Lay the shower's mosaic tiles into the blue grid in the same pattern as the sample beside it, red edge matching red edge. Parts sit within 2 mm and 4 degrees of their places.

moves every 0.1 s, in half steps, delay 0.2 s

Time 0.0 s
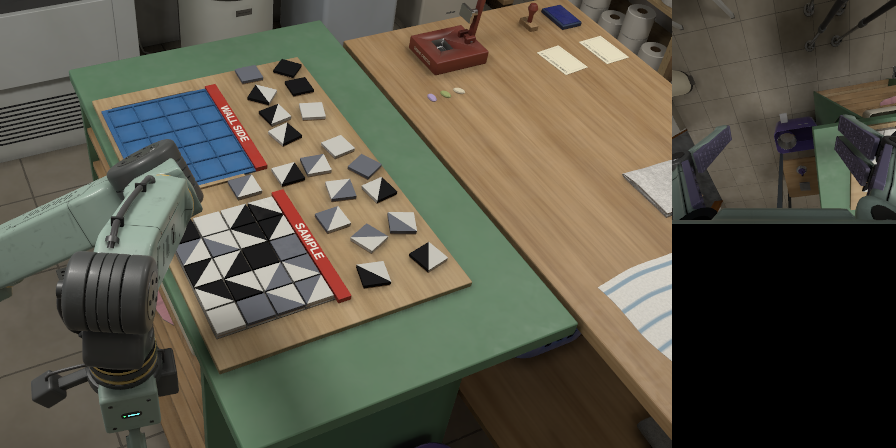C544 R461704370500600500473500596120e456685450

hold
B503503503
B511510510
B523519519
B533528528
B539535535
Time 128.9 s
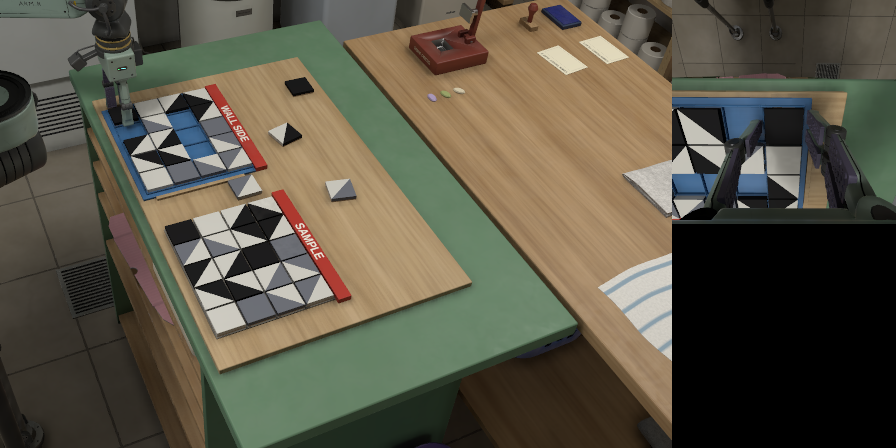C544 R415762588500600500456500590056e325709581

R500488500
R503476500
R516472505
R533472514
R556478523e553474533
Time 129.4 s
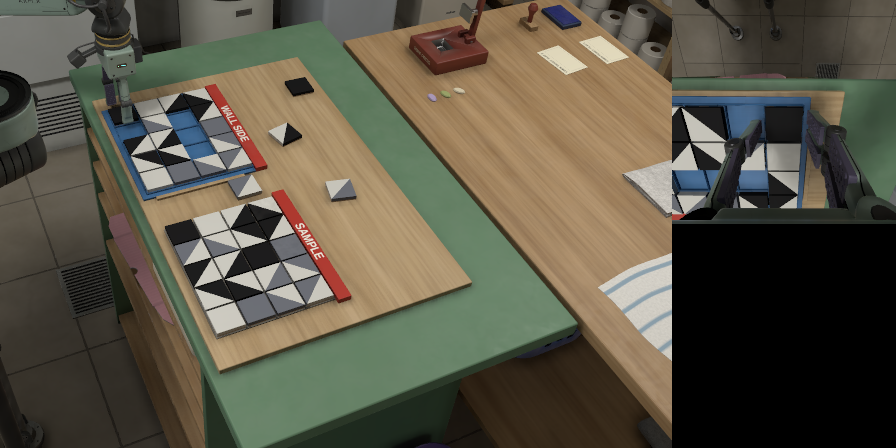C544 R415759588500600500456500590056e326707582

R574486529e572474541
R592492536500502500500e592482549
R601496541e600488548
R605498542e604494544
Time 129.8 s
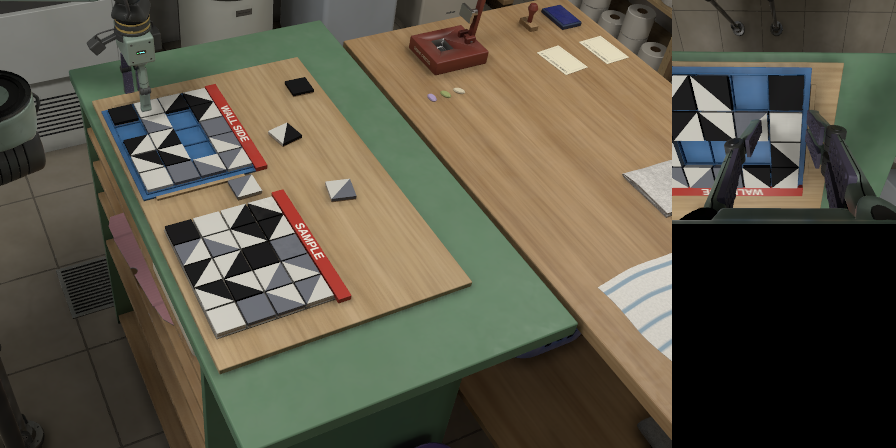C544 R428754593500600500456500590056e341703590

R606500540e603496535
R608500542501502498500e605498529
R607500543e606500522
R607500543e605504516
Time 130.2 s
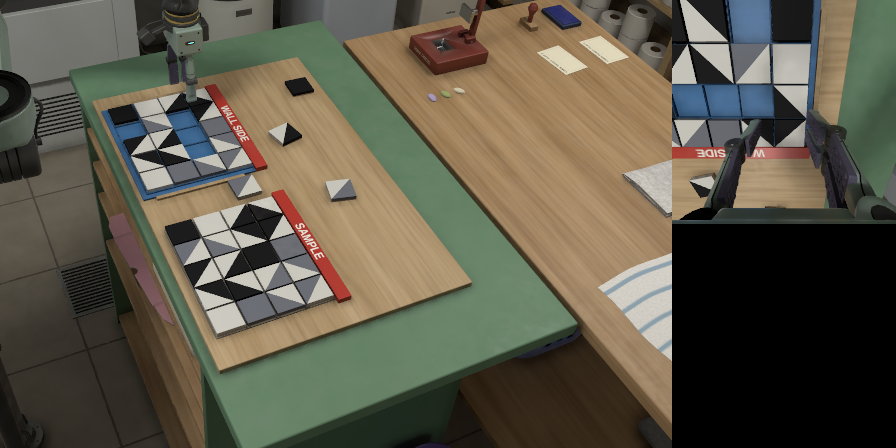C544 R450754602499600499457500590056e364702598

R605502542e603506509
R605502542e606510504
R604506541503502500500e609512496
R602512542e607514489
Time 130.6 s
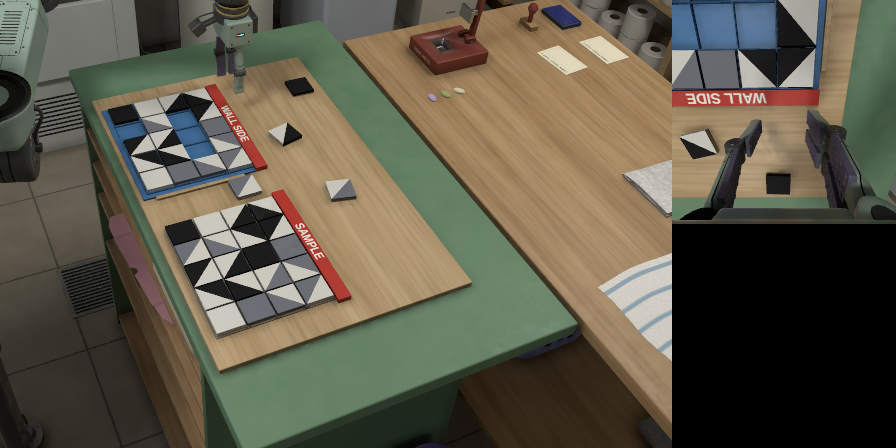C544 R473754611499600499458501591056e387703601

R595518539e601518484
R577520532503500497500e581518483
R559518525
R539514519
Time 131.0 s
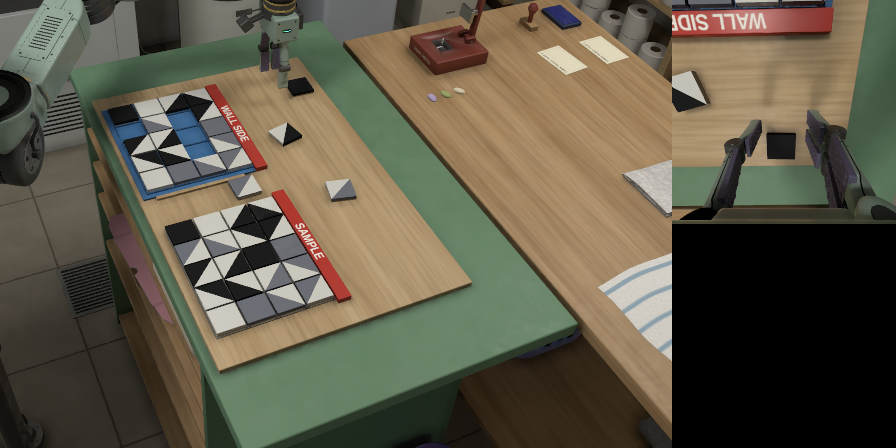C544 R494756619499600499458500591056e409706597

R522510511
R509506505
hold
hold
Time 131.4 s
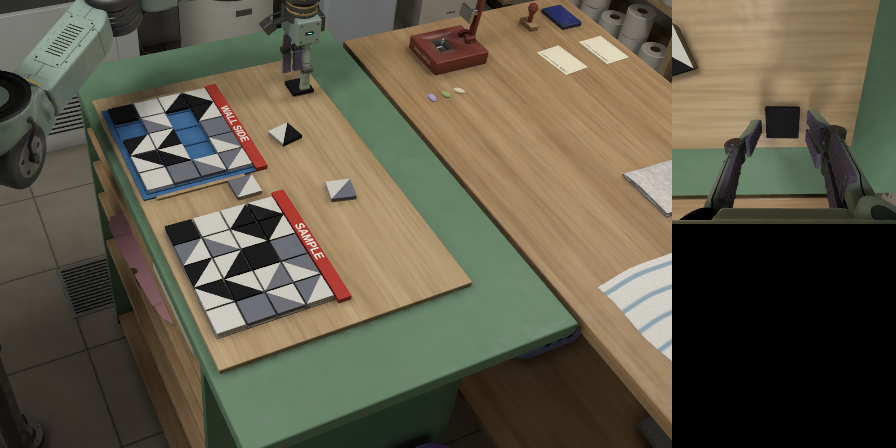C544 R501759622500600500458500591056e415708596

hold
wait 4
R501510498500502500500
R503520497
R503522497
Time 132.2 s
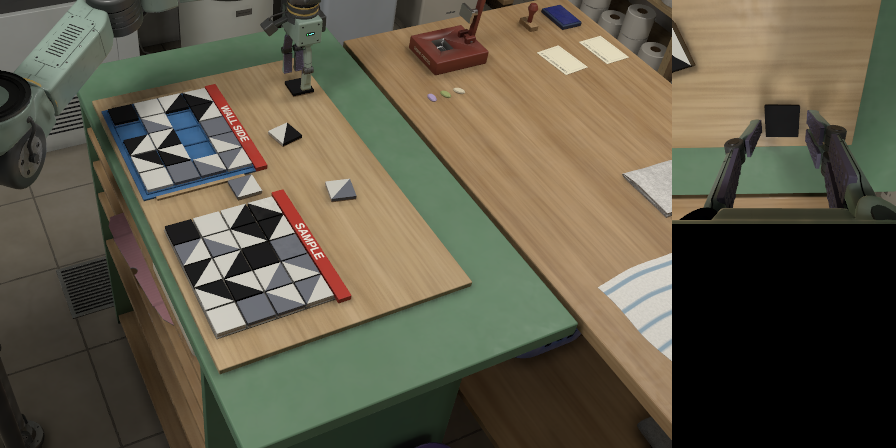C544 R501759622500600500459500591056e415709596

R500514500
R500506500
hold
R500500500500500500488
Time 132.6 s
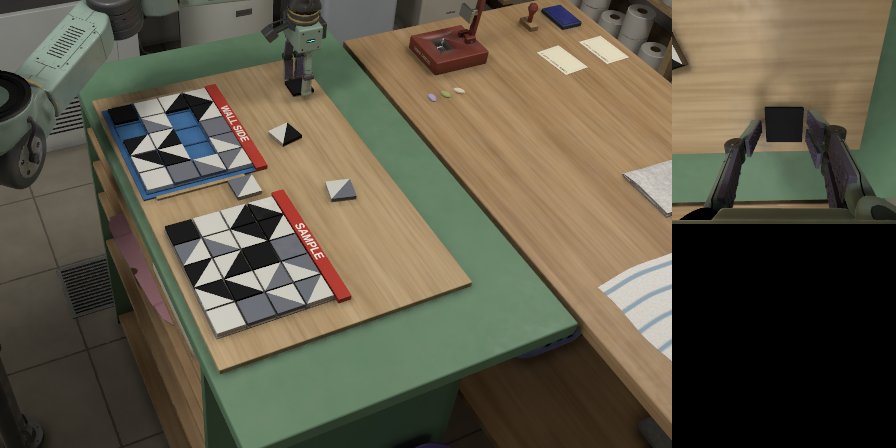C544 R501763622500600500459500591056e415710596

hold
hold
hold
R500500500500500500494
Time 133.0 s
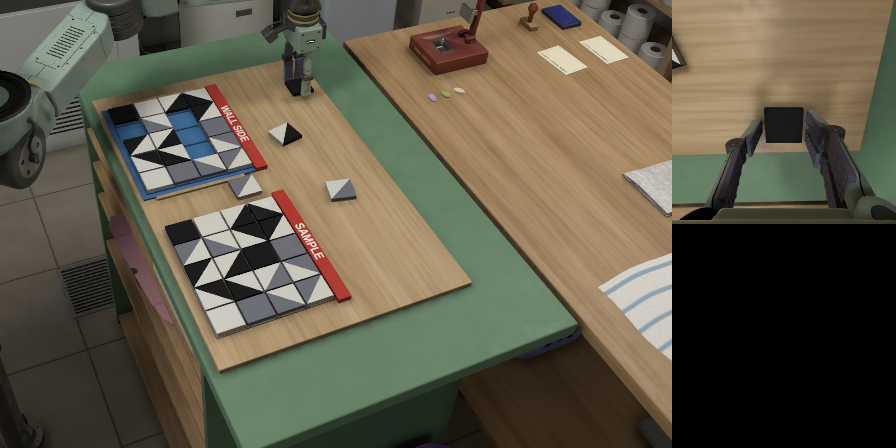C544 R501763622500600500459500591048e415710596

hold
R500498500
R500486500
R498474499
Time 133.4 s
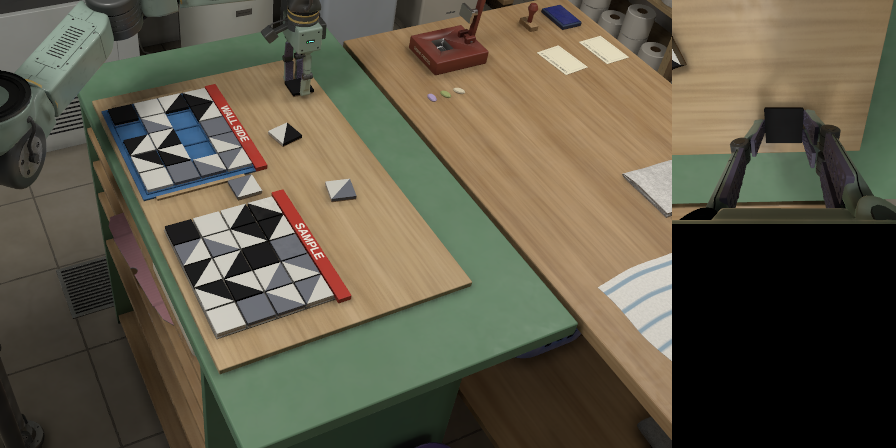C544 R501763622500600500459500591047e415710596

R489466488
R475466477e469474506
R455474461e443472513
R438482447e425476516
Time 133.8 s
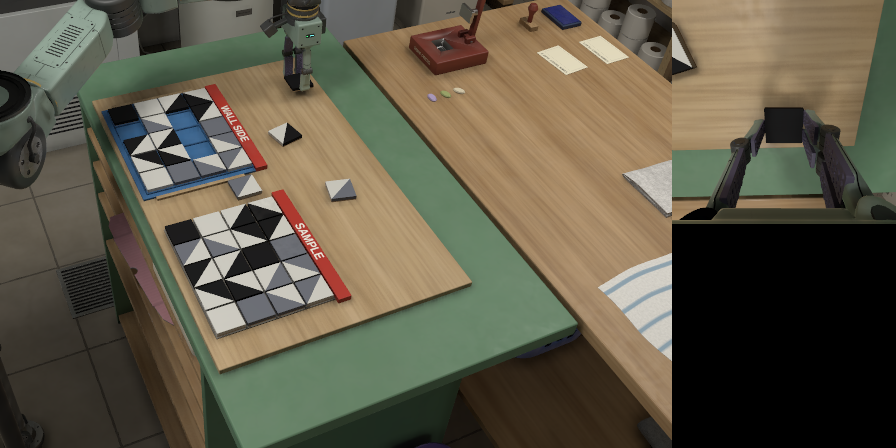C544 R500758620500600501459500591047e412707597

R424490435499498502500e412484516
R416494429e410486512
R414496425e411488508
R411498422496498502500e412490503
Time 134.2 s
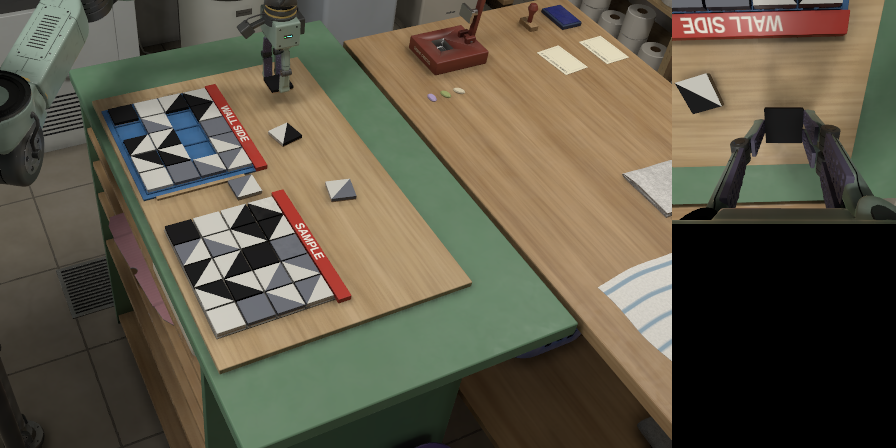C544 R486754609501600502458499591047e394702600

R413500424e417486497
R414502425
R416506426499498502500
R424512432e432500491
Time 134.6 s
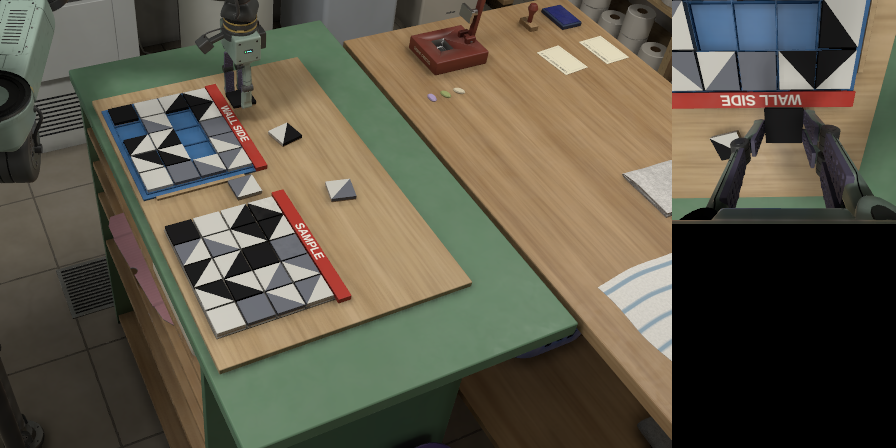C544 R468754593500600501458499591047e376700599

R435516444e444500490
R450516457e457502493
R467512471
R483508483
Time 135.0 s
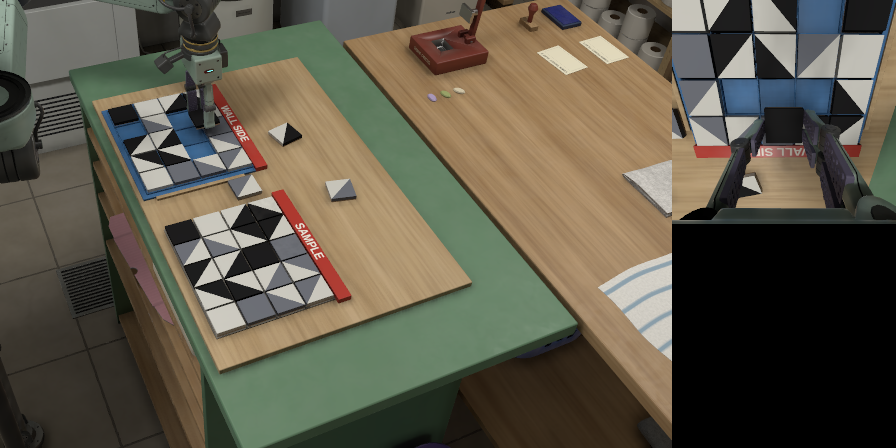C544 R453757580500600501457499590047e363700597

hold
hold
R500500500
hold
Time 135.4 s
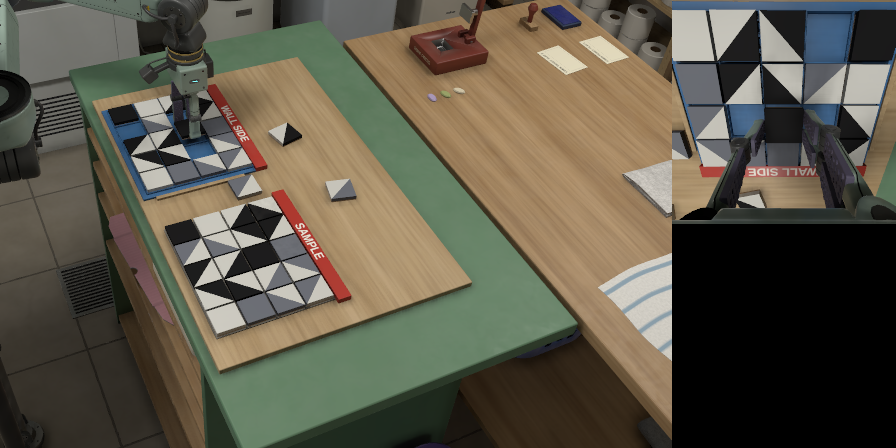C544 R449758576500600500457500590047e362700597

hold
R500500500500498500500
hold
hold
R501508498
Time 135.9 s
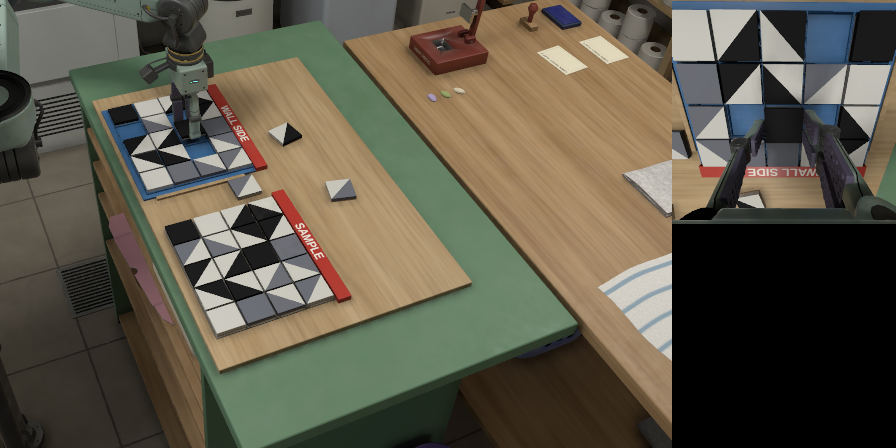C544 R449758576500600500456500590047e361700597

R503516500
R503516500
R500510500
R500506500
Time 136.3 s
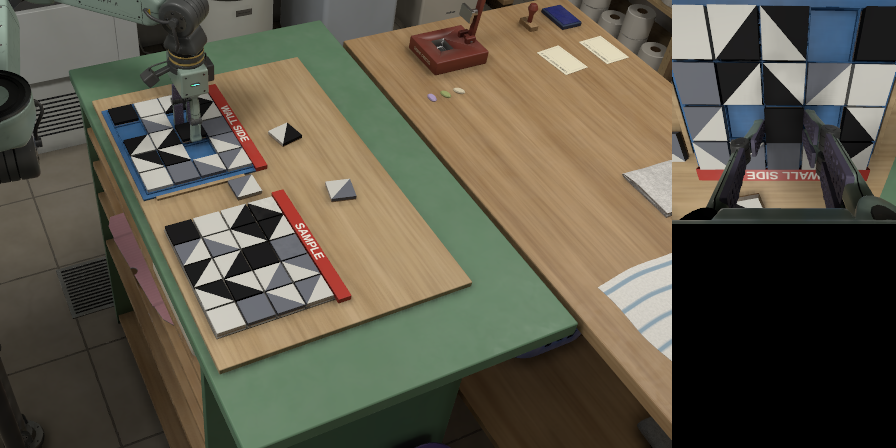C544 R450761576500600500456500590047e362701598

R500504500500500500510
R500502500500500500509
hold
hold
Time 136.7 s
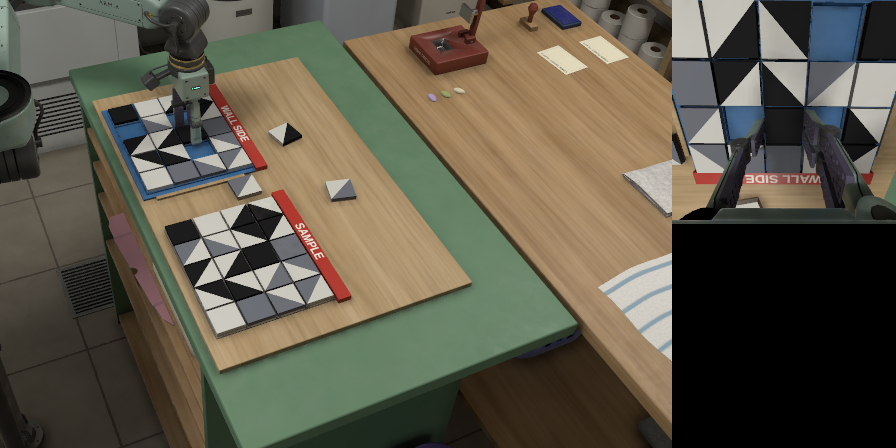C544 R450762576500600500456500590051e362702598

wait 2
R500498500
R500488500
R503478500
R514472493
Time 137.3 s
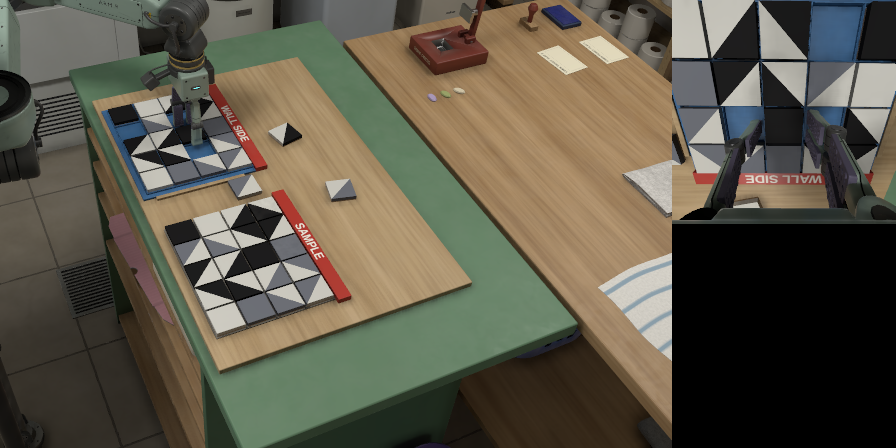C544 R449761576500600500456500590056e362702598

R531472484500502500500e533480501
R554478475500506500500e559478504
R576484467500506500500e583480506
R591492458500508500500e603486504
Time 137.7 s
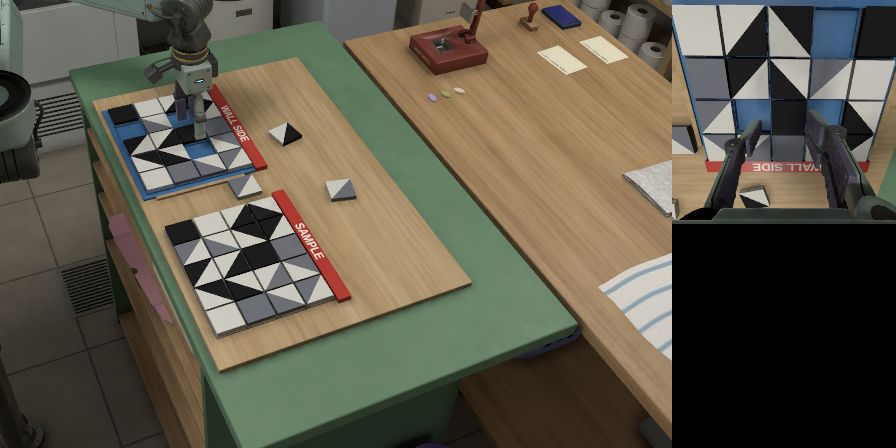C544 R454756574500600500457500590056e369698598

R599496454500508500500e609490499
R603498453498508499500e616500494
R603500453500508497500e617530495
R604502451501510498500
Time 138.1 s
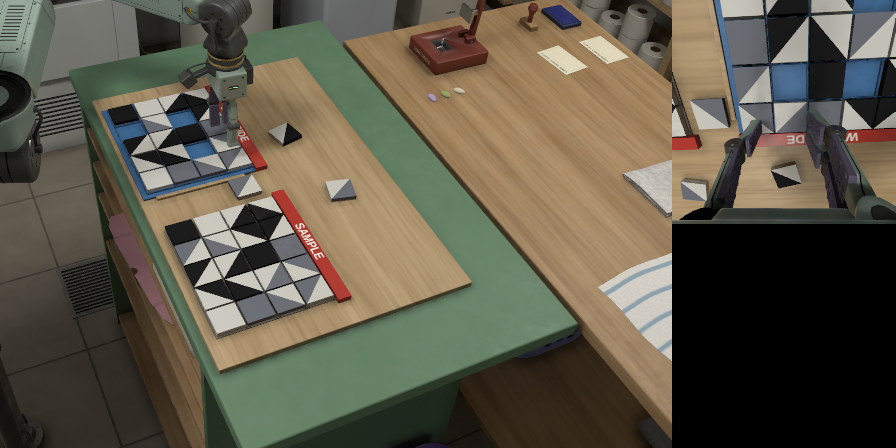C544 R473754565499600500462500593056e392696598

R604502451501510498500
R603502453501508498500
R599506454500508497500
R599512454500508497500e595510453
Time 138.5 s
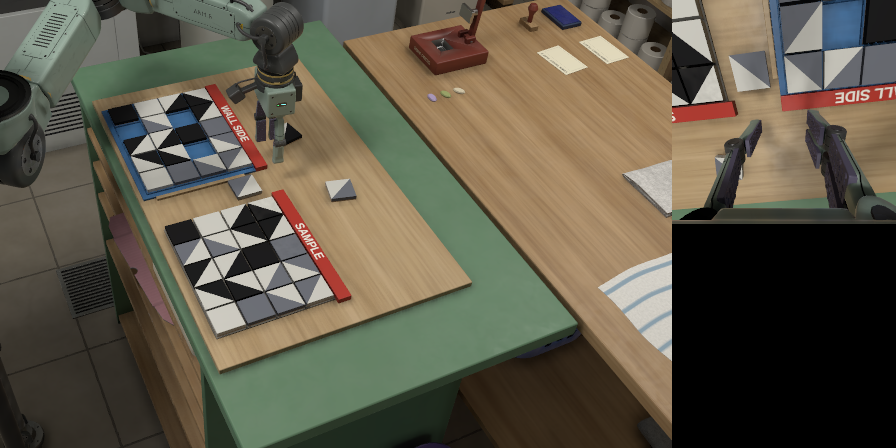C544 R495754555499600500468500595056e417700593

R593518459501508498500e587510450
R576518467501506498500e569512456
R560518474500504497500e551514466
R538514485500504497500
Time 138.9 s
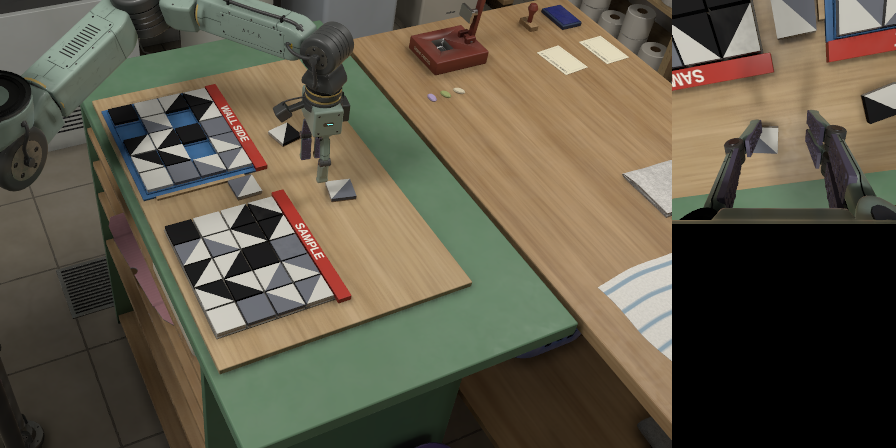C544 R515757546499600500474499597056e436703582

R520508491
R508504496
hold
hold
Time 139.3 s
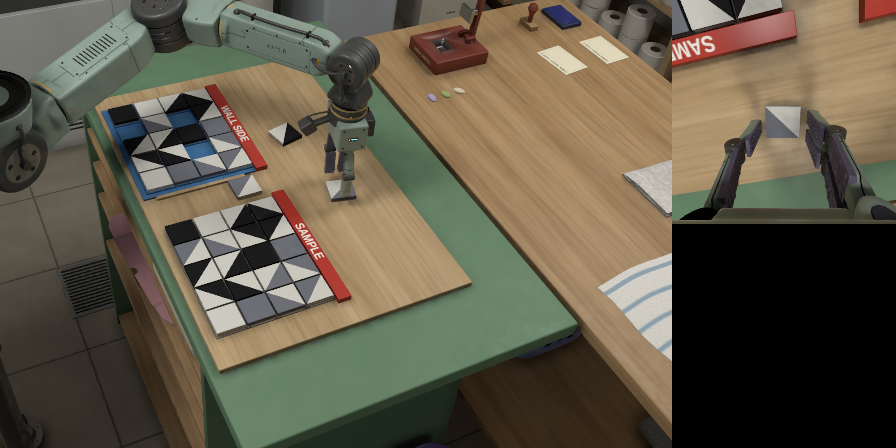C544 R522759542500600500476500597056e440704579

hold
hold
R499510502
R499520502
R500520500
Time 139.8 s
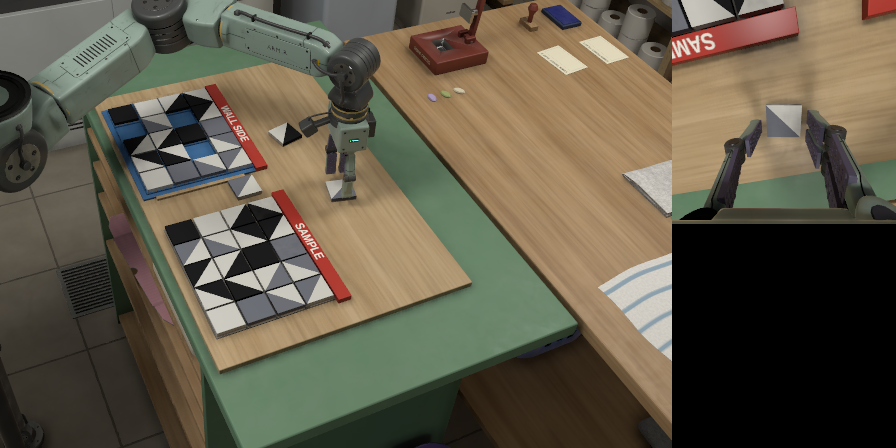C544 R522760542500600500476500597056e440705580

R500512500
hold
R500502500
R500500500500500500488
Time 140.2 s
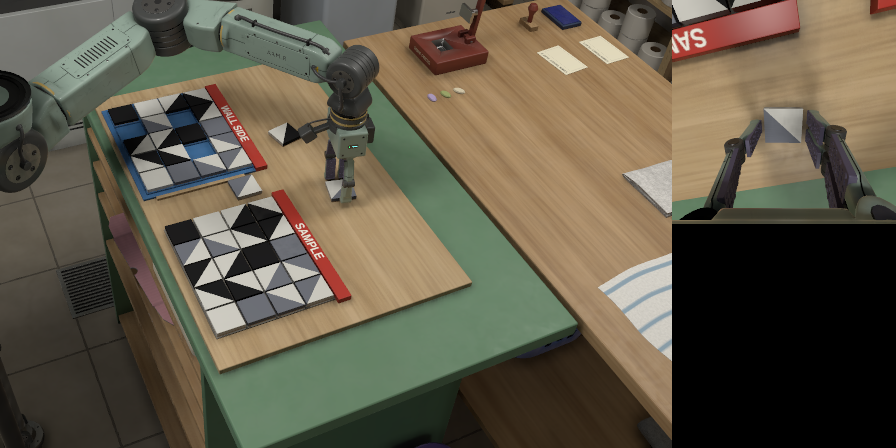C544 R522763543500600500476500597056e440706580

hold
hold
hold
R500500500500500500494
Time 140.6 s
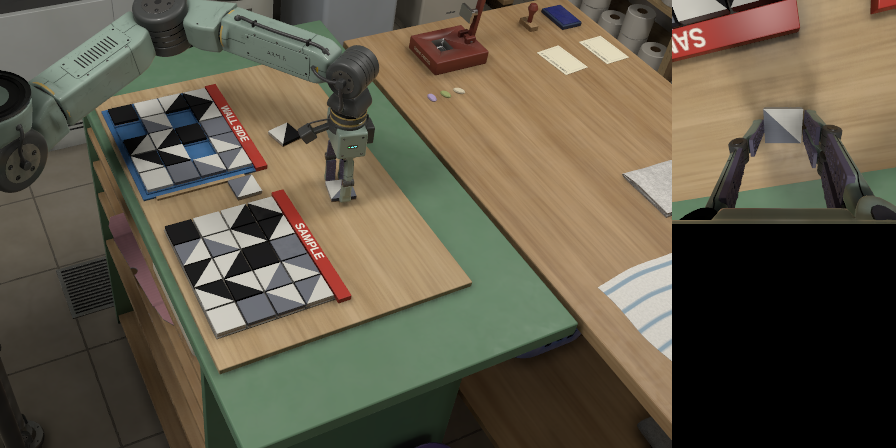C544 R522763543500600500476500597048e440706580

hold
R501498498
R501486498
R497474500
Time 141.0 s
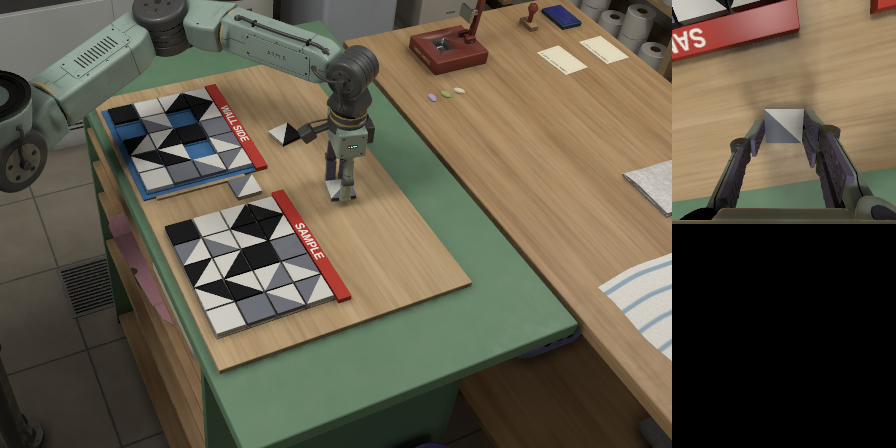C544 R522763543500600500476500597047e440706580

R486466504
R471468510500498500500e476480514
R450476516500496500500e457480527
R431482524499492502500e442480536
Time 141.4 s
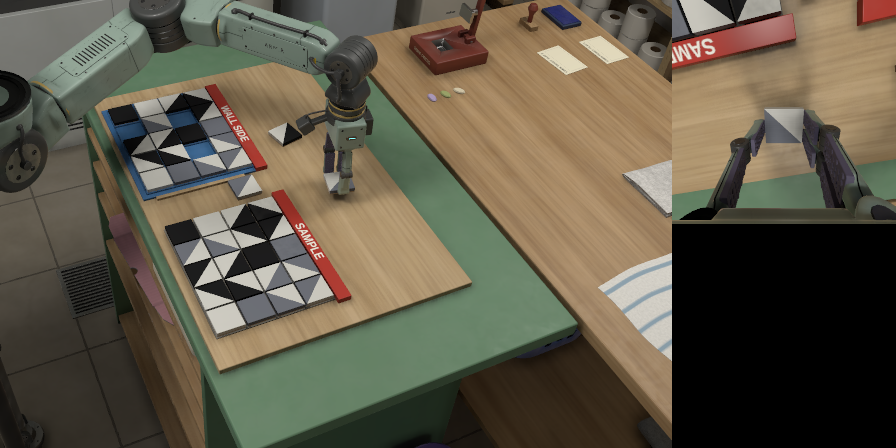C544 R519757543500600500476500597047e437703581

R418490528499492502500e426484543
R411494530499492502500e418490544
R405498531499492502500e415494541
R404498532499492502500e410494538
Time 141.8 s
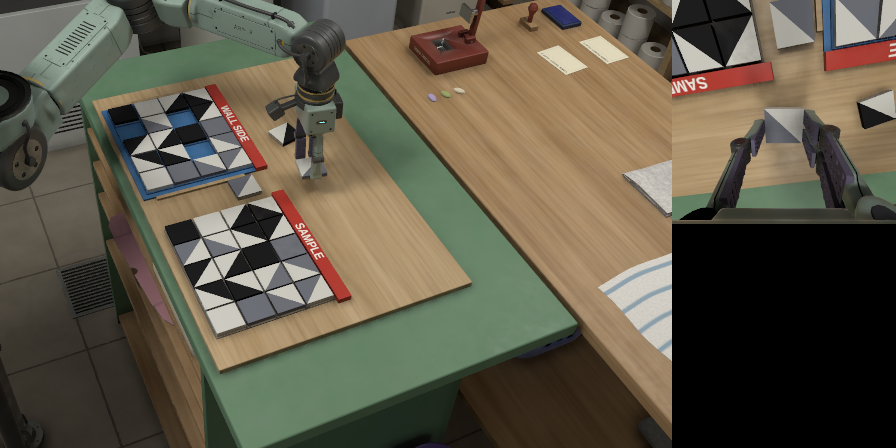C544 R503754549501600500470500595047e422700590

R404500532500492503500
R405500531500490503500
R405500531499490502500
R405502531499492502500e401502517
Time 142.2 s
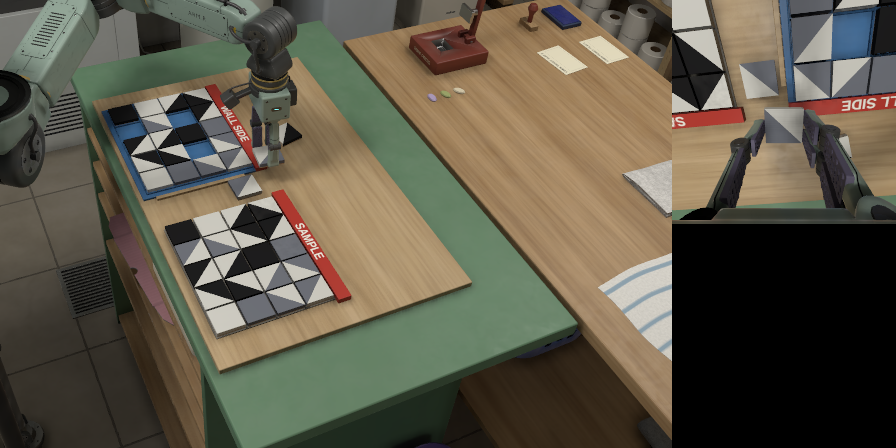C544 R483754556501600500464500593047e403699597

R408506531499492502500e400504512
R415510529500492503500e406508508
R429514524500494503500e422512504
R444516519500496500500e439512499
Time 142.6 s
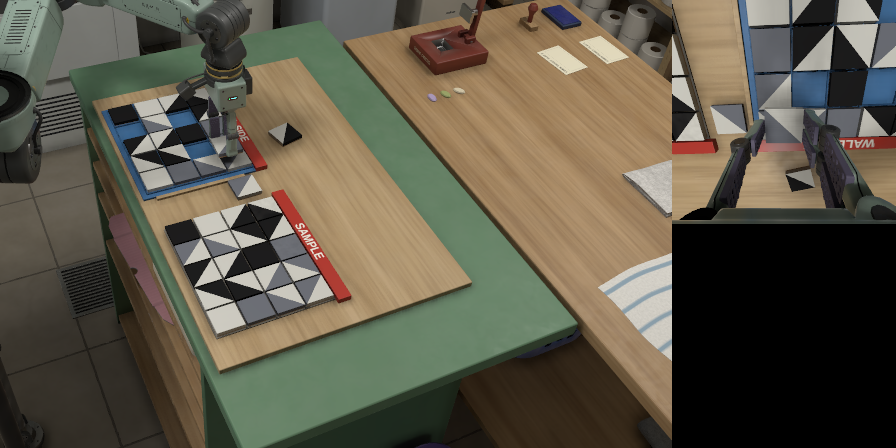C544 R464755562501600500459500591047e382701600

R464514512500496500500
R482508506
R493504502
hold
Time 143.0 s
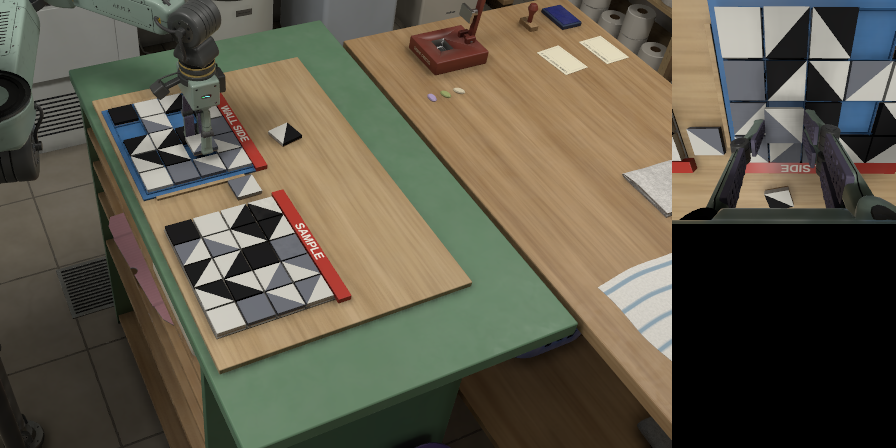C544 R455758565500600500456500590047e372703600

hold
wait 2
R500506500
R500512500
R500514500
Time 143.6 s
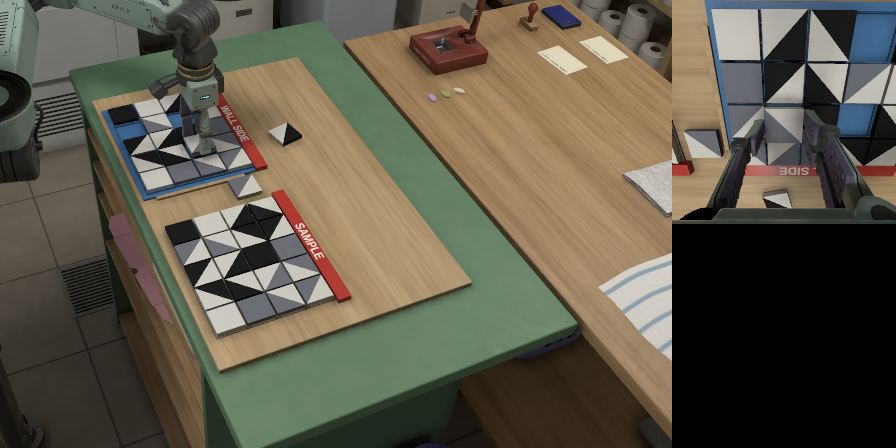C544 R455758565500600500456500590047e372703600

R500510500
hold
R498502499500500500510
R500502500500500500509
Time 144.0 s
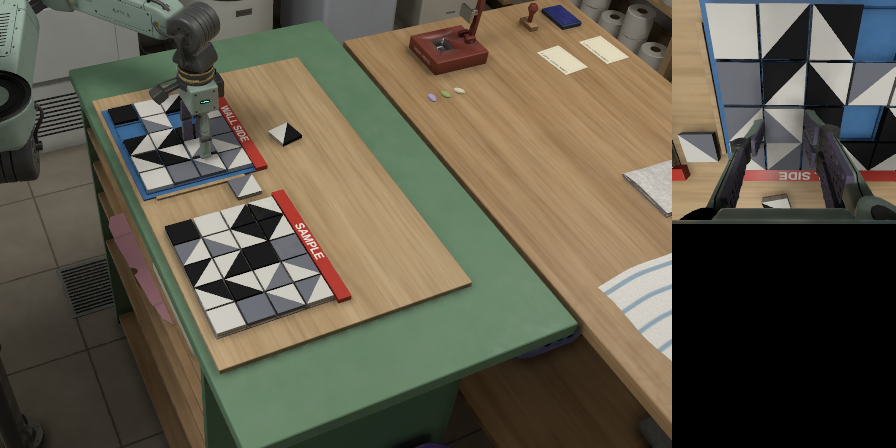C544 R455761565500600500456500590047e372704600

hold
R500500500
hold
hold
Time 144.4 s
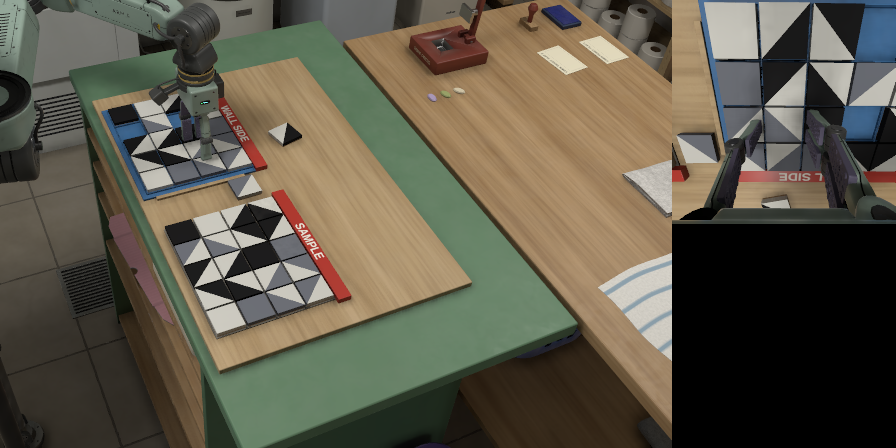C544 R455761565500600500456500590056e372704600

R500498500
R500488500
R501478498
R512474489
R525478476
R543486457e561474495
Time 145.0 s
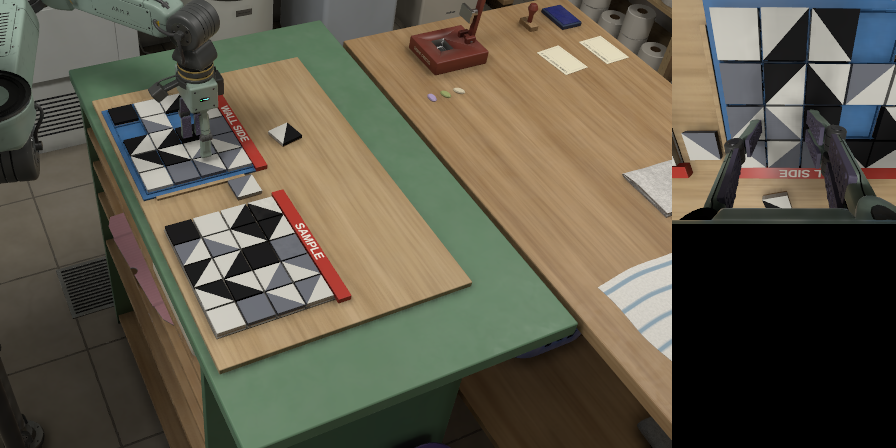C544 R455758564500600500456500590056e373703600

R558492442
R568504432500498500500
R567514431
R561518438e585490484
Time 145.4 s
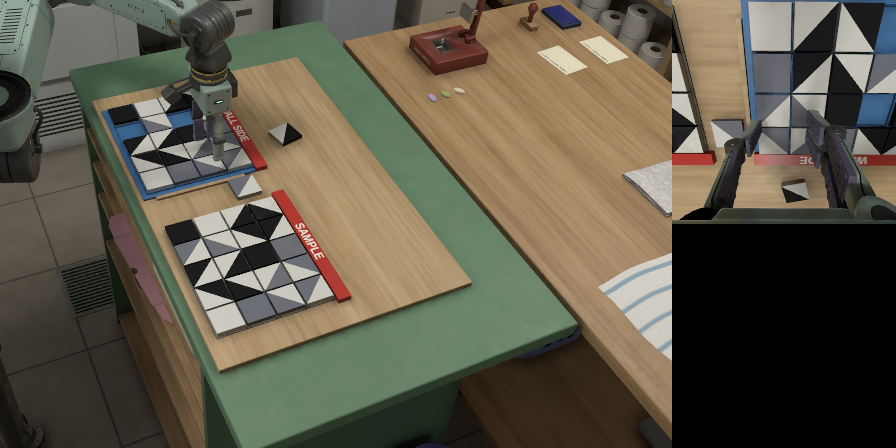C544 R465755554500600500456500590056e390698599

R548516451
R528512472
R515508484498498499500
R508504494
